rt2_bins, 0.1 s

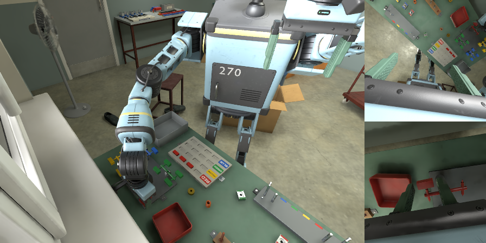R 624 -255 853, -1 0 -100, -45 -89 0, 47. L 474 98 1338, -1 0 -100, 0 -100 0, 110. Base. Camera 921 -23 1509, -74 -22 -64, -29 96 1

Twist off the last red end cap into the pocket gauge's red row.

0 128 128 128 128 128 128 146 128 128 128 128 128 128 0 128 128 128
